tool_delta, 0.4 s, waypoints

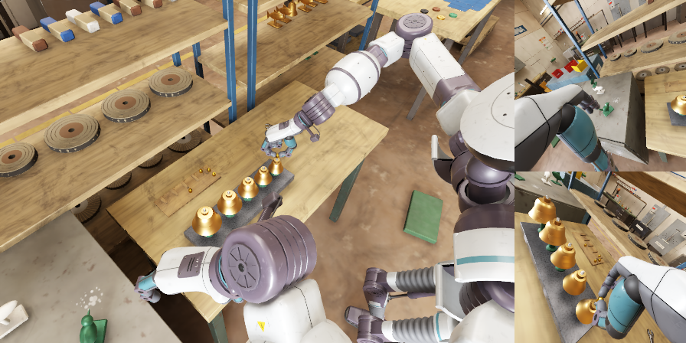R 96 866 794, 0 100 0, -99 0 15, 0, tips 24 43 133, 27 70 136, 9 55 79. L -90 555 187, 0 100 1, 99 0 -10, 119, tips 21 14 152, 30 -130 154, 6 -130 154. Base. Camera 992, 2 77 64, 100 -3 0

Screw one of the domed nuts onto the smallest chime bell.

R499499510t501509497i502491495m500500500 L500500500 B500500500
